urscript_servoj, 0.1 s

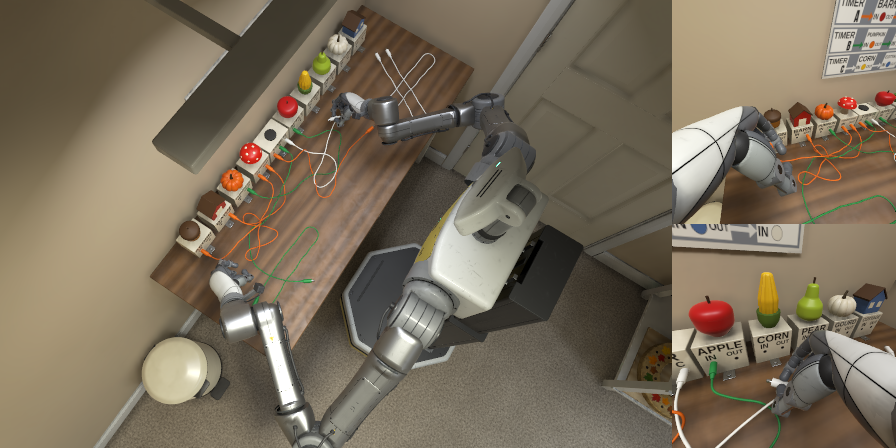R joints 12 49 -38 120 5 -67 106, 597 -277 51, 32 41 -86, 79 -61 0, 0, tips 18 39 122, 20 59 123, 7 49 67, -11 46 60. L joints 0 69 -1 132 69 -55 53, 520 337 202, 0 -54 -84, -100 0 0, 5, tips 17 -36 122, 18 -66 124, 7 -47 80, -11 -44 72. Torso joints 767. Base. Camera 220 455 1513, 11 -27 -96, -84 -54 6
servoj([0.2103, 0.8509, -0.6629, 2.0870, 0.0943, -1.1627, 1.8521]) # right
rq_move(255) # right
set_thumb([0.018, 0.039, 0.122]) # right
set_index([0.020, 0.059, 0.123]) # right
set_middle([0.007, 0.049, 0.067]) # right
set_ring([-0.011, 0.046, 0.060]) # right
servoj([-0.0041, 1.2003, -0.0209, 2.3051, 1.1999, -0.9638, 0.9187]) # left
rq_move(243) # left
set_thumb([0.017, -0.036, 0.122]) # left
set_index([0.018, -0.066, 0.124]) # left
set_middle([0.007, -0.047, 0.080]) # left
set_ring([-0.011, -0.044, 0.072]) # left
set_torso([0.767])
set_base([0.000, 0.000, 0.0000])

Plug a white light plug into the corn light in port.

servoj([0.2421, 0.7450, -0.6676, 2.0467, -0.0076, -1.3407, 1.9478]) # right
set_thumb([0.021, 0.061, 0.111]) # right
set_index([0.024, 0.039, 0.111]) # right
set_middle([0.007, 0.048, 0.067]) # right
servoj([-0.0038, 1.2005, -0.0203, 2.3051, 1.2014, -0.9639, 0.9187]) # left
rq_move(244) # left
set_thumb([0.018, -0.036, 0.122]) # left
set_index([0.019, -0.066, 0.124]) # left
set_ring([-0.011, -0.044, 0.071]) # left
